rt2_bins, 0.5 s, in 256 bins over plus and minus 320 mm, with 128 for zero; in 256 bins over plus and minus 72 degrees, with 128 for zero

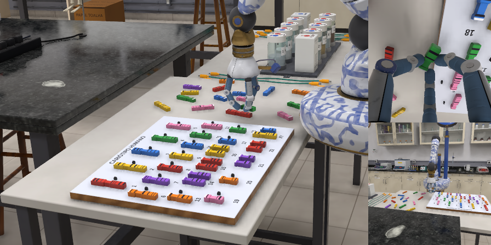R 391 52 920, 1 -1 -100, 40 92 -1, 19, tips 0 -18 146, 14 9 145, -15 9 146. Base. Camera -128 1631 1506, 38 -85 -35, -92 -39 -5

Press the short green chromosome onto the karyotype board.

0 128 146 122 128 128 162 248 128 128 128 128 128 128 128 128 128 128 128 128
